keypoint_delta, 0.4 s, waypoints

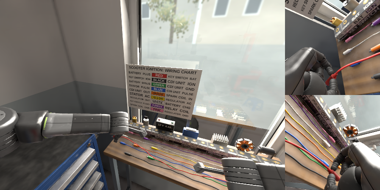R 347 475 225, 35 92 -18, 50 -2 87, 1, tips 18 34 106, 19 56 108, 6 44 65, -10 41 59, -21 40 53. L -132 448 432, -36 93 5, -8 2 -100, 1, tips 18 -34 106, 19 -57 108, 6 -44 64, -10 -43 57, -21 -41 52. Base. Camera 546, 0 43 90, 100 0 0

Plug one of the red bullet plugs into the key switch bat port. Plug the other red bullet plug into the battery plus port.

R505459529474504496476505483t500502499i501495498m500500500r499501499l501500500 L507459541540509486531510477t500498499i501504498m500500500r500500500l500500500 B500500500
